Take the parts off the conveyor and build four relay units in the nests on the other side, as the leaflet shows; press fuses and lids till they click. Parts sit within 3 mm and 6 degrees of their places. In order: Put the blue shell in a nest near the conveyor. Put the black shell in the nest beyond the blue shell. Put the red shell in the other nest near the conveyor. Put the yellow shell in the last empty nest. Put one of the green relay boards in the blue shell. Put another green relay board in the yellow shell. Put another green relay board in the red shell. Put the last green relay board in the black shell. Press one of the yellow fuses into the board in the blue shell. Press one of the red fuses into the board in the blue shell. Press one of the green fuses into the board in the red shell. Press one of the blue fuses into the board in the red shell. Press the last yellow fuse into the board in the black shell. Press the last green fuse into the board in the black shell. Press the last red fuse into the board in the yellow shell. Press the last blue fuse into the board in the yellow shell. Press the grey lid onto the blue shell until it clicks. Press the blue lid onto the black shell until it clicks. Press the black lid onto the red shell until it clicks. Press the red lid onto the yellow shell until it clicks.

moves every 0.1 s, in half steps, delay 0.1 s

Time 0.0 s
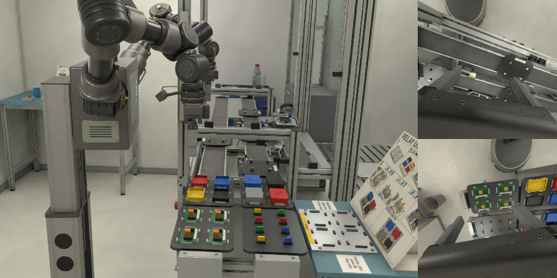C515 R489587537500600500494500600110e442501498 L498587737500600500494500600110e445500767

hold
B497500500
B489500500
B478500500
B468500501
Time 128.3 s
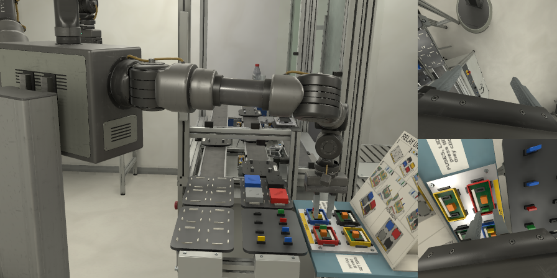C515 R581636541500600500400500505026e559542490 L390545649500600500416500554110e327468634

R412496474500502500504e490494458
R420504478
R433508481
R452518486
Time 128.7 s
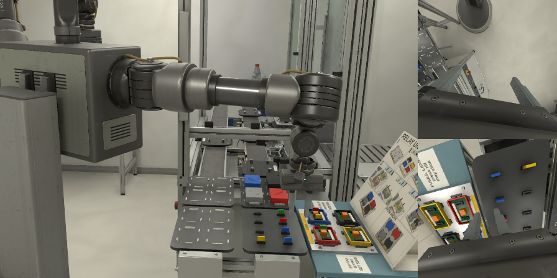C515 R562634536501600500400501506030e556541480 L390545648500600500416500554110e327467634

R470524493
R487522497
R497516500
R500510500
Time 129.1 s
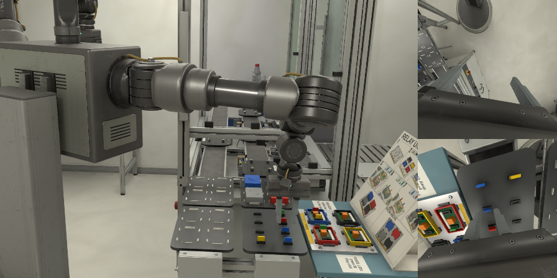C515 R555638534500600500400500506030e556543479 L390545648500600500416500554110e327467634

hold
hold
hold
R500508500
R500518500
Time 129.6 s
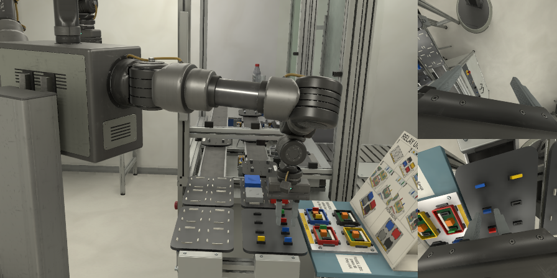C515 R555640533500600500400500506030e556543479 L390545648500600500416500554110e327467634

R500524500
R500522500
R501514498
R500504500
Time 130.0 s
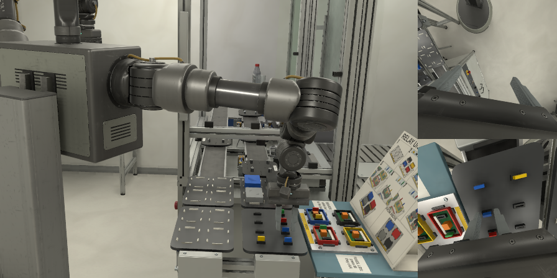C515 R555644533500600500400500506030e556544481 L390545648500600500416500554110e327467634

hold
R498498499500498500470
hold
R500500500
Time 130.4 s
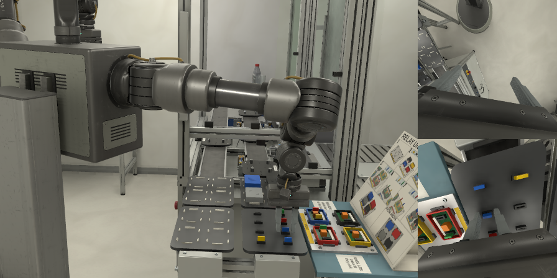C515 R555645533500600500400500505030e556544481 L390545648500600500416500554110e327467634

hold
hold
hold
R500498500
R500490500
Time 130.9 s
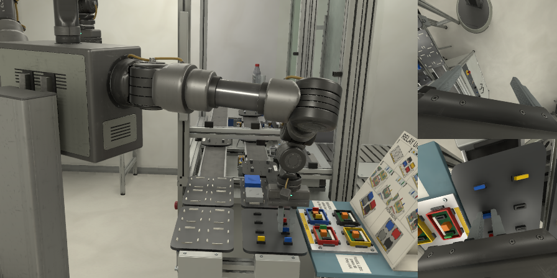C515 R555645533500600500400500505018e556544481 L390545648500600500416500554110e327467634

R502480501
R508462499
R524448496
R555460491
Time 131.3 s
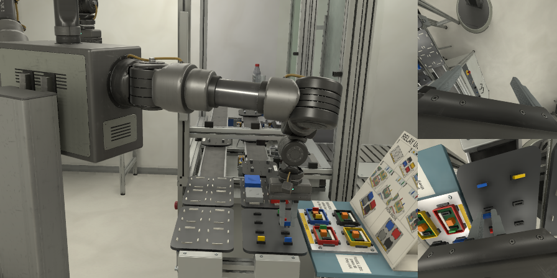C515 R557639533500600500400500505018e556543479 L390545649500600500416500554110e327467634

R581478487
R592492486
R588502488498500499500
R571514489
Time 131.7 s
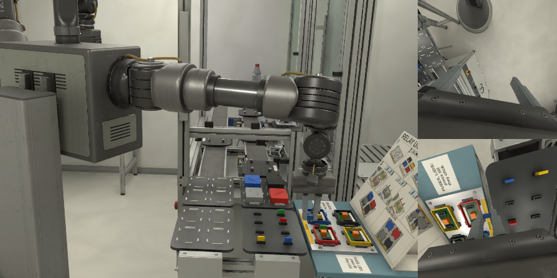C515 R573634531499600500400499505018e555542478 L390545648500600500416500554110e327467634

R556522492
R535530495
R515532497e506502515
R503526500
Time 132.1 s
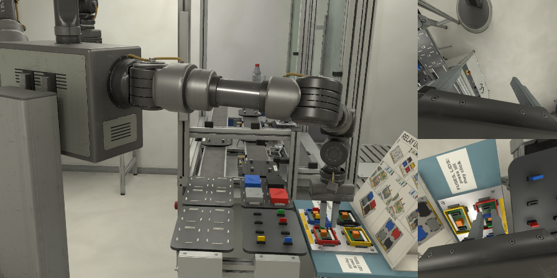C515 R584640529500600500400500505018e557543483 L390545648500600500416500554110e327467634

R500516500
hold
R500502500
hold
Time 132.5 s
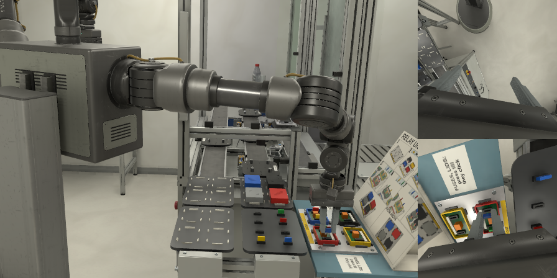C515 R584642529500600500400500505018e557543484 L390545648500600500416500554110e327467634

hold
R498506499
R498514499
R498514499
R500512500
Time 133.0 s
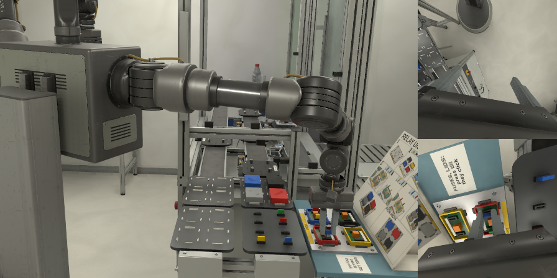C515 R584644529500600500400500505018e557544484 L390545648500600500416500554110e327467634

R501514498
R503518500
R503522500
R504526498
